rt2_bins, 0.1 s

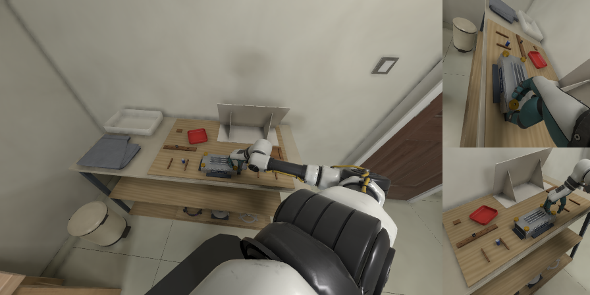R 375 -414 81, 0 0 -100, 98 20 0, 31, tips 15 23 124, 23 70 125, 6 70 125, -10 40 65, -22 39 59. Base. Head -39 45. Camera 56 -57 719, 54 -44 -72, -63 -78 0

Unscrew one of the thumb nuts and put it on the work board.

0 128 128 128 128 127 97 172 128 128 128 128 128 128 128 128 128 128 128 128 128 128 128 128 128 128 128 128
